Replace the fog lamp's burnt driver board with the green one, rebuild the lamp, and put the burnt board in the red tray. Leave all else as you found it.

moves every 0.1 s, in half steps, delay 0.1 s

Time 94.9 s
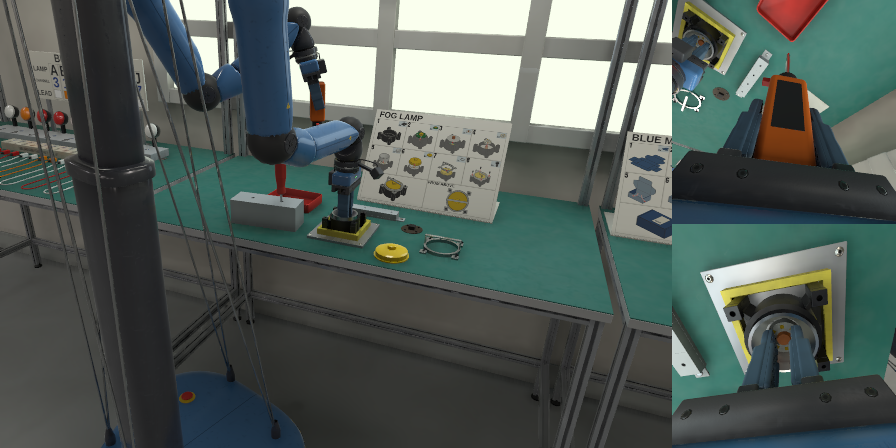C523 R508628565500600500464500407017e467559497 L489565616527596504490499599046e414550579

R503470496500500500521
R519462477
R537460456
R552474441
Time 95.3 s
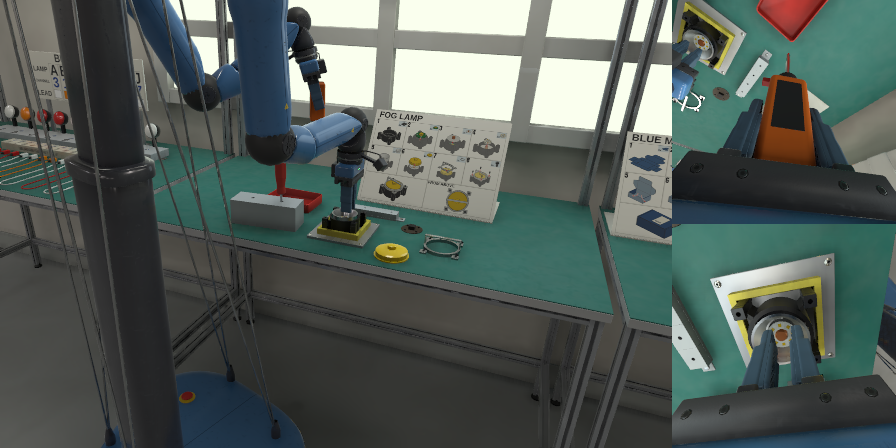C523 R511621562500600500464500407025e467560496 L489565616527596504490499599046e414550579

R560490432
R563498427
R563500427
R562504431
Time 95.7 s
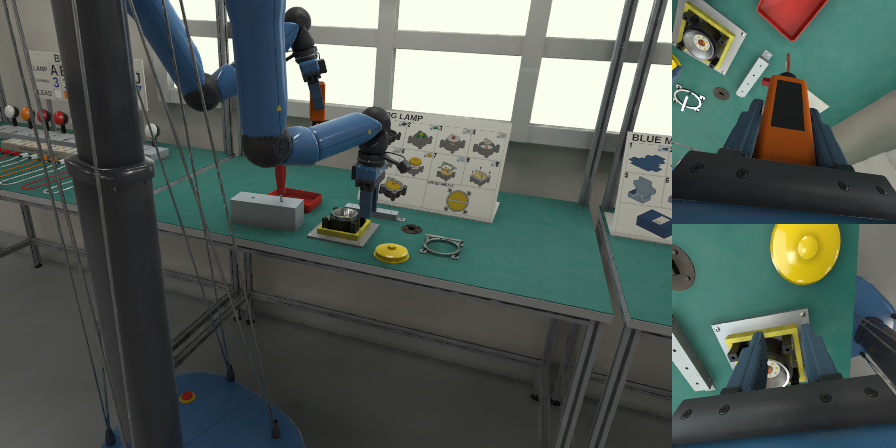C523 R524619546500600501464500407038e465560492 L489564616527596504490499599046e414550579

R558510434
R547524446
R534536462
R520536480
